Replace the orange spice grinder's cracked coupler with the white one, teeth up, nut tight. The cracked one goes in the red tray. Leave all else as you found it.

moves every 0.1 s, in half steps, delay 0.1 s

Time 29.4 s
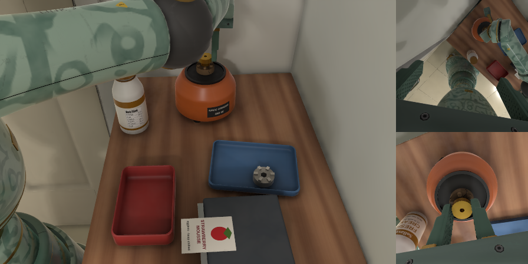C544 R505601413499600500600501492027e493547341 L470483429506600504554500416110e410471414

R498500499500492500500
R498500499500454500500
R498498499500412500500
R498498499499390502500
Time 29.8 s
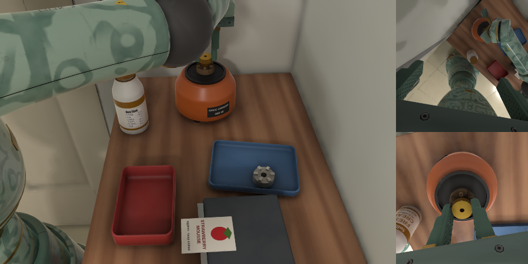C544 R505601413499600500599500514027e493546341 L470483429506600504554500416110e410471414

R498498499499386502500
R501498498499388502500
R501498498499388502500
R501498498500386500500
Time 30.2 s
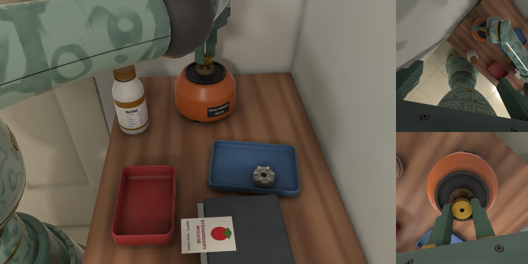C544 R505601413499600500557500582027e494543341 L470483429506600504554500416110e410471414

R501498498500386500500
R501498498497386501500
R501498498497386501500
R501498498498386499500e499494502
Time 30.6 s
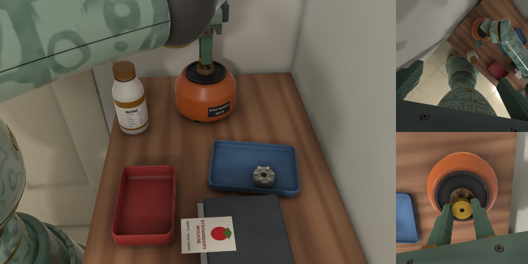C544 R505601412500600500477500597027e494540341 L470483429506600504554500416110e410471414

R500496500500386500500
R500496500498386499500
R498496499498386499500
R498496499499386502500
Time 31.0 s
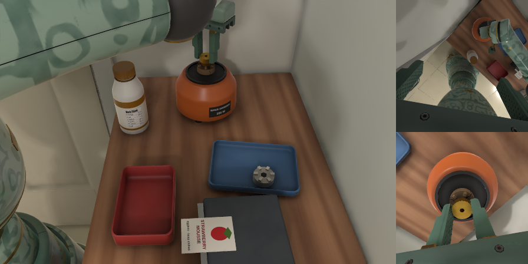C544 R505601412500600500412501548027e494538341 L470484429506600504554500416110e410471414

R498496499499386502500
R498496499500386500500
R497496501500386500500
R498494499499386502500
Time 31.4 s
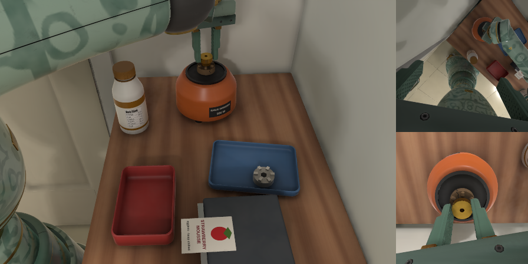C544 R505601412501600500405501468027e494536341 L470484429506600504554500416110e410471414

R498494499497386501500
R498494499500388500500
R496494498500388500500
R498494499499386502500
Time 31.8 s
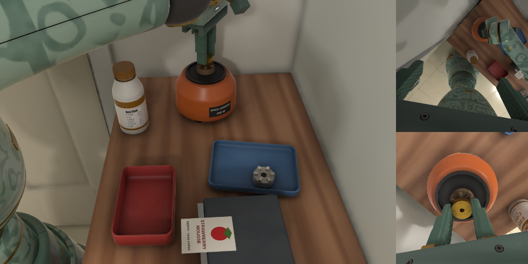C544 R505601412501600501460501408027e494533342 L470484429506600504554500416110e410471414

R498494499497394501500
R498494499500432500500
R498494499500474500500
hold
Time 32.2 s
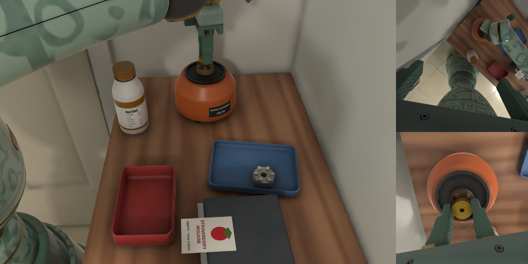C544 R505600412500600501520501402027e494532342 L470484429506600504554500416110e410471414

hold
R498496499500500500511
R498498499500508500500
R498502499500546500500e503512499
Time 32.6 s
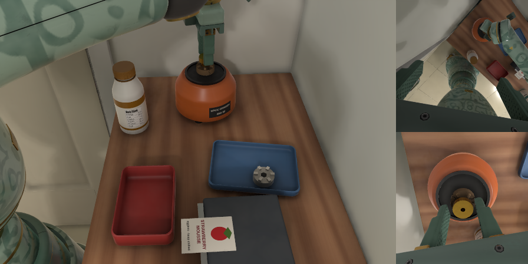C544 R505600412500600501520501402038e494532342 L470483429506600504554500416110e410471414

R498502499500588500500
R501502498500610500500
R500498500501614498500
R498500499501614498500
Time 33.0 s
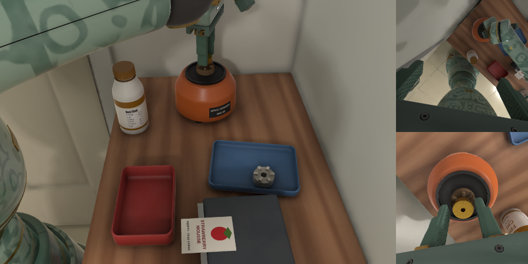C544 R505601412500600500458500409038e494534342 L470484429505600504554500416110e410472414

R498500499501614498500
R498500499500614500500
R498498499500614500500
R497498501501612498500
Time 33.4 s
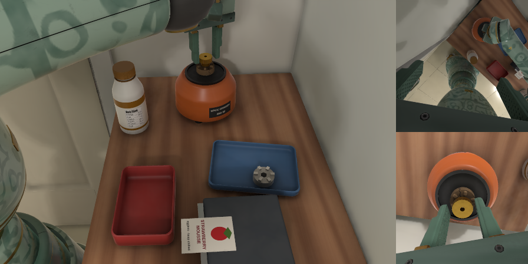C544 R505601412500600500405500470038e494535342 L470484429506600504554500416110e410472414

R497498501501612498500
R497500501501614498500
R500500500501614498500
R498500499500614500500e498518499
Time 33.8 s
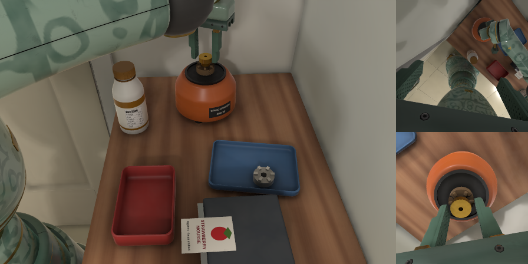C544 R505601413500600500414501550038e494537342 L470483429506600504554500416110e410472413

R498500499500614500500
R498500499501614498500
R498498499501614498500
R500498500500614500500
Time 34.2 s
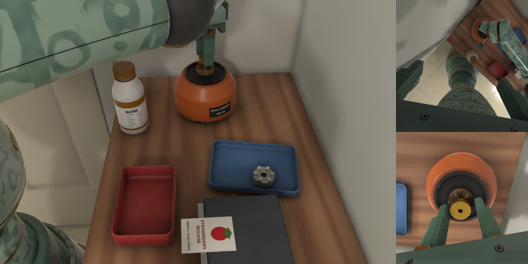C544 R504601413500600500479500598038e494540342 L470483429506600504554500416110e410471414

R500500500500612500500
R497500501501612498500
R497498501501614498500
R498500499500614500500
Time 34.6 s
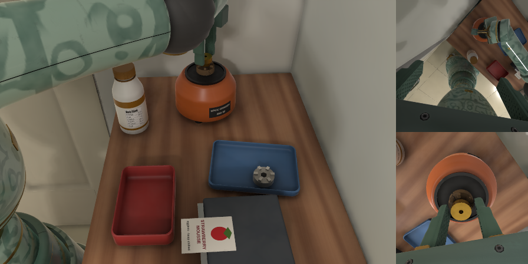C544 R504601413500600500558500581038e494542341 L470483429506600504554500416110e410471414

R500500500500614500500
R500498500501614498500
R498498499501606498500e499520502
R498500499500568500500
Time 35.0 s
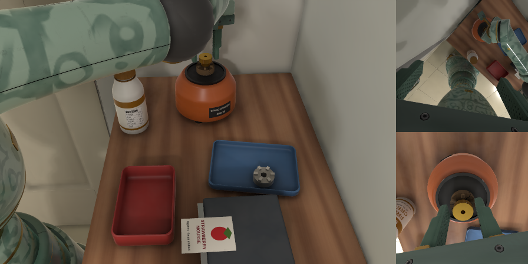C544 R504601413500600501599500512038e494545341 L470483429506600504554500416110e410471414

hold
hold
hold
R499498497
R501498494
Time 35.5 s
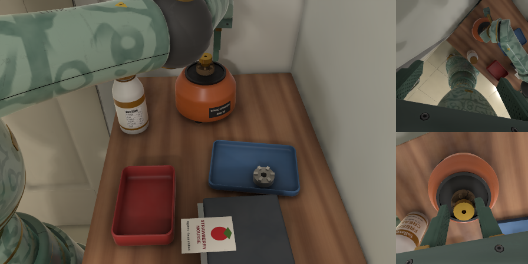C544 R504601413499600500600501492038e493547341 L470483429506600504554500416110e410472414

hold
hold
hold
R500498500500500500484
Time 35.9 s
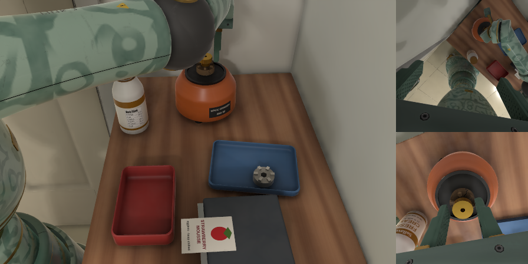C544 R505601412499600500600501492038e494547340 L470483429506600504554500416110e410472414

hold
hold
hold
R498498499500492500494
R498498499500454500500
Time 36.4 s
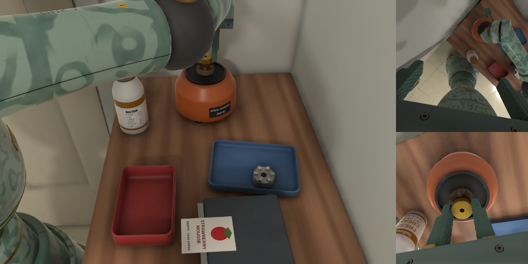C544 R505601412499600500600501492028e494547341 L470483429506600504554500416110e410472414

R498498499500412500500
R498498499500392500500
R498498499500388500500
R498498499499386502500
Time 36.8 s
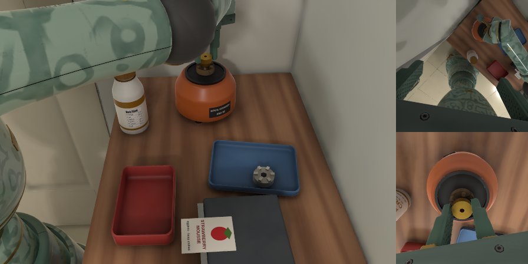C544 R505601412499600500590500543028e494545341 L470483429506600504554500416110e410472414

R499498497499386502500
R501496498500386500500
R501496498500386500500
R501496498500386500500
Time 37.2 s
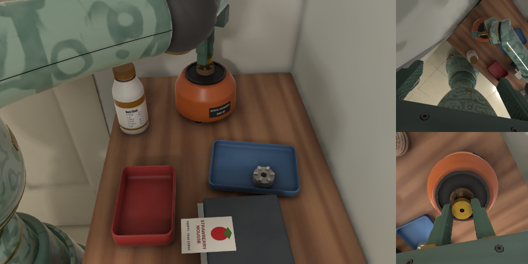C544 R505601412499600500528500596028e495541341 L470484429506600504554500416110e410472414

R500498500500388500500
R500498500500388500500
R501498498498386499500
R501498498500386500500
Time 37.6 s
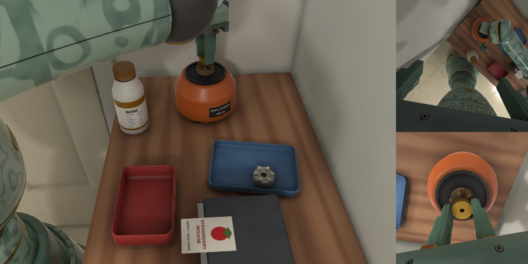C544 R505600412500600500448500586028e495538341 L470483429506600504554500416110e410472414

R500498500499386502500e499496497
R501498498499386502500
R501498498500386500500
R501496498500386500500
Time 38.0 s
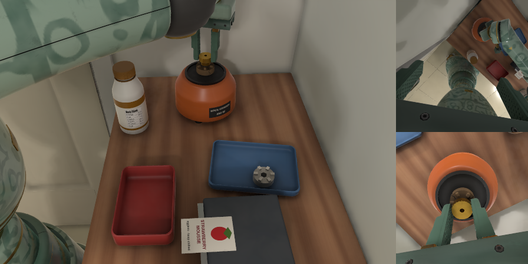C544 R505600412500600500402500519028e495537341 L470483429506600504554500416110e410472414

R501496498500386500500
R500498500500388500500
R500498500500388500500
R499498497498386499500
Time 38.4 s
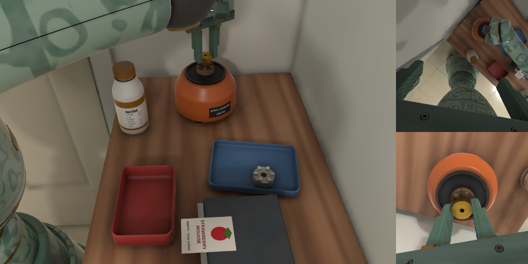C544 R505600412500600501420501440028e495534341 L470483429506600504554500416110e410472414

R499498497498386499500
R501498498497386501500
R501498498499394502500
R499498497500432500500
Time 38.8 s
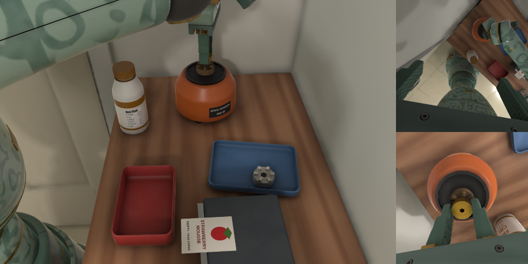C544 R505600412500600501490501400028e494532341 L470484429506600504554500416110e410472414

hold
hold
hold
R498496499
R498494499
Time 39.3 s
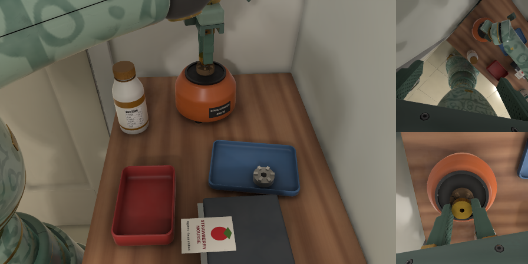C544 R505600412500600501521501402028e495532341 L470484429506600504554500416110e410472414

hold
hold
hold
R499480497
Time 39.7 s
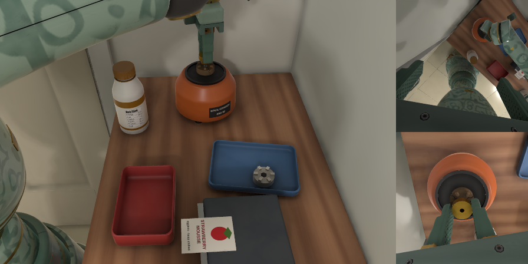C544 R505599412500600501520501402028e494531341 L470483429506600504554500416110e410472414

R499462497
R495452488
R488456476
R478480448e534484443
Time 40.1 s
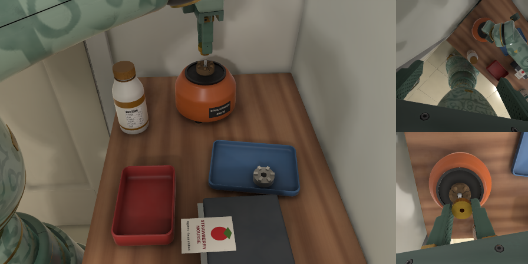C544 R504592410501600501520501402028e495527340 L470483429506600504554500416110e410472414

R468510420499500502500
R462532408
R461542407
R461554412
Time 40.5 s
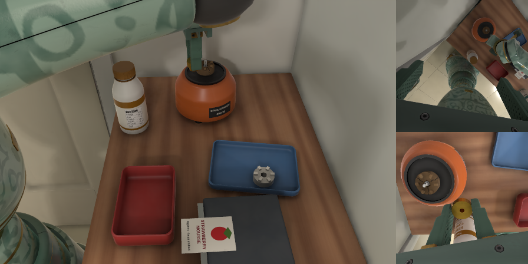C544 R498595394501600501520501402028e503525326 L470483428506600504554500416110e410472414

R464562418
R468574427
R472580438
R480586456
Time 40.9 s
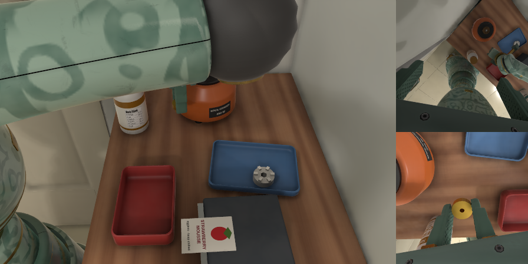C544 R491609378500600501520501402028e508531312 L470483429506600504554500416110e410472414

R487586473
R493574487
R496556495
R498530499
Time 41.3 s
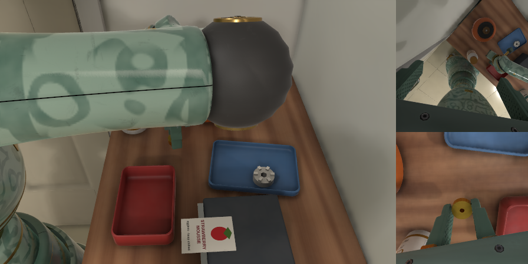C544 R489626373500600500520500402028e509542310 L470483429506600504554500416110e410472414

hold
hold
hold
R500500500
R500506500
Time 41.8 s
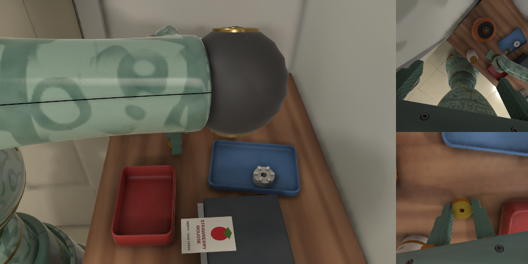C544 R489628373500600500520500402028e508544310 L470483429506600504554500416110e410472414

R500510500
R498510499
R498510499
R498510499
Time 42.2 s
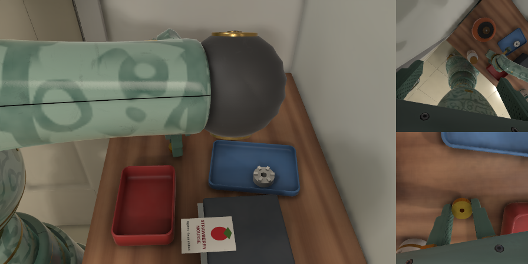C544 R489631373500600500520500402028e508545311 L470483429506600504554500416110e410472414

R498498499
hold
hold
hold
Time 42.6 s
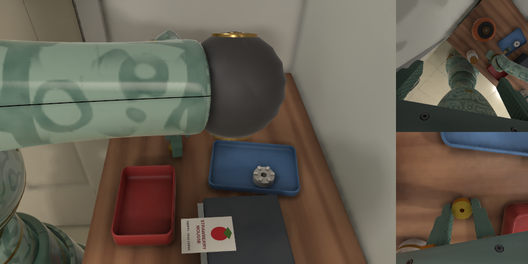C544 R489631373500600500520500402028e508545311 L470484429506600504554500416110e410472414

hold
hold
R500500500500500500525
hold
